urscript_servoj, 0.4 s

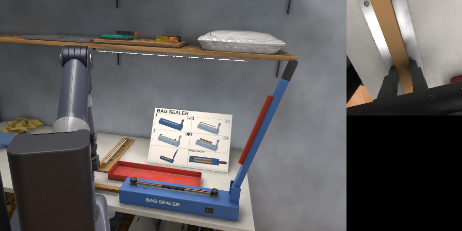R joints 8 47 112 0 21 109, 393 -49 19, -1 0 -100, 89 -46 -1, 23. Torso joints 542. Base. Camera -655 -75 685, 90 -30 -32, -30 -95 5
servoj([0.1483, 0.8214, 1.9560, 0.0002, 0.3705, 1.9043])
rq_move(201)
set_torso([0.542])
set_base([0.000, 0.000, 0.0000])

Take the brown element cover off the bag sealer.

servoj([0.1483, 0.8224, 1.9570, 0.0016, 0.3691, 1.9031])
rq_move(152)
set_base([0.000, 0.000, -0.0001])
